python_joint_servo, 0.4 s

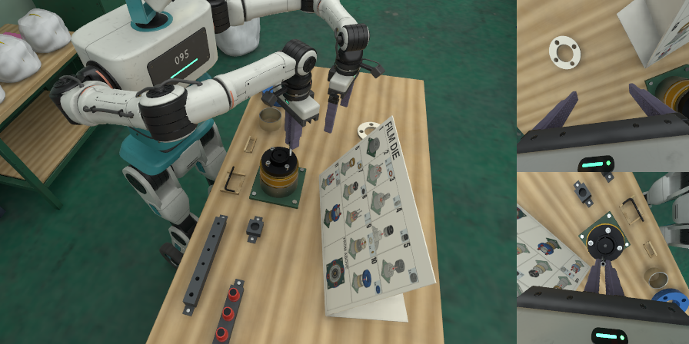R joints 107 -1 -97 76 -72 87 8, 444 69 173, 1 0 -100, -92 39 -1, 11. L joints 93 53 -88 97 -88 94 -130, 480 281 128, 0 0 -100, 10 -100 0, 124. Torso joints 387. Base. Camera 734 -472 824, -37 49 -79, 82 58 -3
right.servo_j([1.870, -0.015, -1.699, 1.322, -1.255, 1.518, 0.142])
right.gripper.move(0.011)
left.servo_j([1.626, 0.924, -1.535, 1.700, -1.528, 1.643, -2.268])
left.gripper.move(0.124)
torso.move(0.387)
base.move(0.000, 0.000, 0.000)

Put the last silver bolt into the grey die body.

right.servo_j([1.812, -0.013, -1.741, 1.351, -1.303, 1.455, 0.162])
right.gripper.move(0.000)
